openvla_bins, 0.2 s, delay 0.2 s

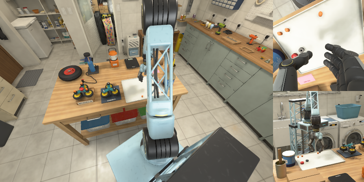R 86 -123 1044, -1 65 76, -98 -15 12, 38, tips 0 -32 176, 30 29 178, 0 29 178, -30 29 178. Camera 1711, 0 -65 -76

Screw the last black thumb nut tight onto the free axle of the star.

156 134 139 128 128 128 64 128 128 128 128 128 128 128 128 128 128 128 128
